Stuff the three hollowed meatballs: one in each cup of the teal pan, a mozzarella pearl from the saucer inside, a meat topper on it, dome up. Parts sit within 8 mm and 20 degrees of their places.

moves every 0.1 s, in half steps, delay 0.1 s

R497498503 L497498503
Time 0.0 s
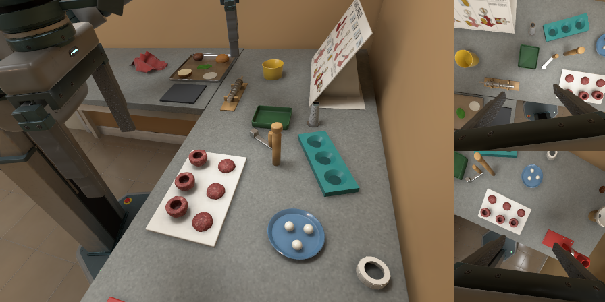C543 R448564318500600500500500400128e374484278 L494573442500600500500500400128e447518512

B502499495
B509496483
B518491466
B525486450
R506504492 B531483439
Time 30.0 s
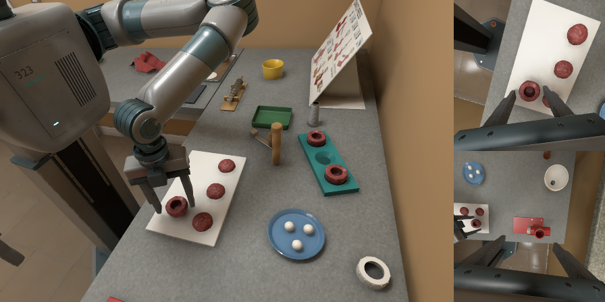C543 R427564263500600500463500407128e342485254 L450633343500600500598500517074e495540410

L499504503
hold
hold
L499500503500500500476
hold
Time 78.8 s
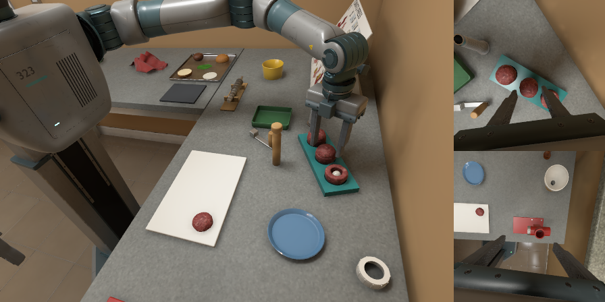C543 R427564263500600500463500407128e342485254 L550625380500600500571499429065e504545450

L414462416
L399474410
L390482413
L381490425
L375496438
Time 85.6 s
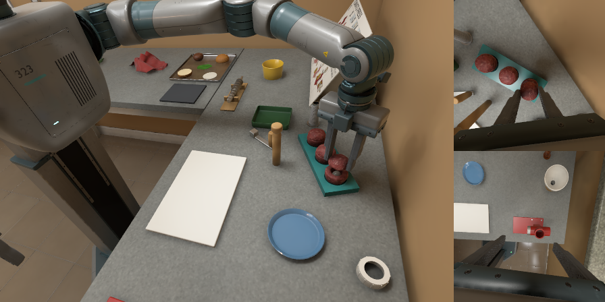C543 R427564263500600500463500407128e342484254 L555623364500600500571500429048e502546430

L496522499
L496530499
L496530501
L498524501498500501500
L499516503
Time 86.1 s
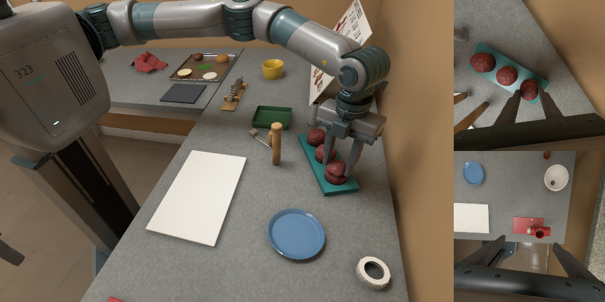C543 R427564263500600500463500407128e342484254 L554629363500600500571500429048e502549430

L499508503
L497504503500500500517
hold
hold
hold
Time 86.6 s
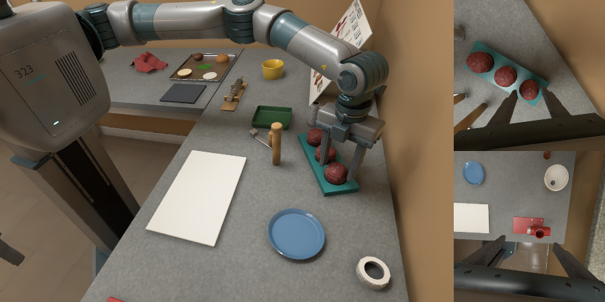C543 R427564263500600500463500407128e342484254 L554630363500600500571500429065e502550430

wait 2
L499484503
L499466503
L499438503
L497418503
L499394503
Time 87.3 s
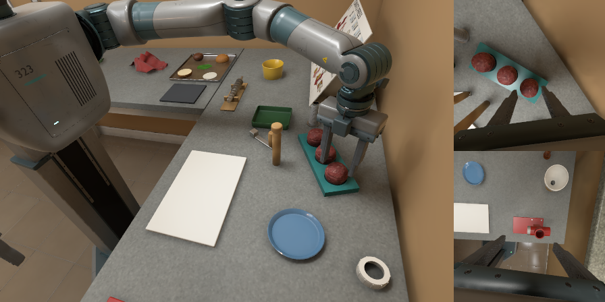C543 R427564263500600500463500407128e342484254 L554622363500600500571500429065e502546430

L497382503500500500540
L499372503500500500540
L497378503500500500540
L499406503
L497442503
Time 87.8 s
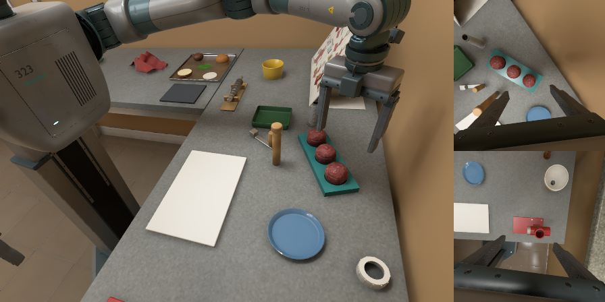C543 R426564263500600500463500407128e342484254 L554598363500600500571500429110e501533430

L497482503
L499506503
L499514504
hold
hold
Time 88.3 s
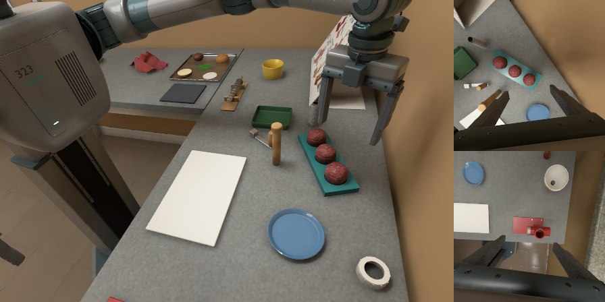C543 R427564263500600500463500407128e342484254 L555598363500600500571500429110e500533430

hold
hold
hold
hold
hold
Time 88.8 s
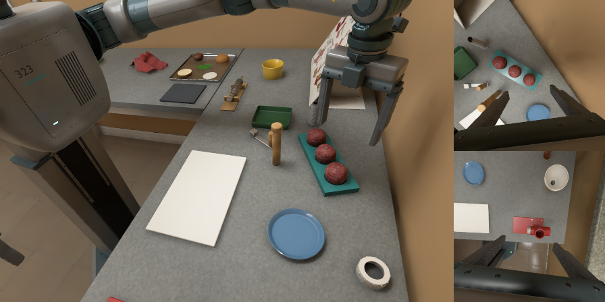C543 R427564263500600500463500407128e342484254 L555598363500600500571500429110e500533430

hold
hold
hold
hold
hold
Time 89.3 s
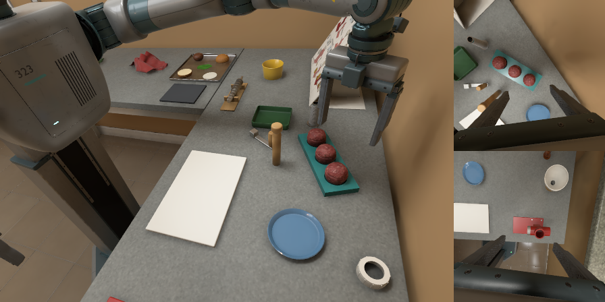C543 R427564263500600500463500407128e342484254 L555598363500600500571500429110e500533430

done
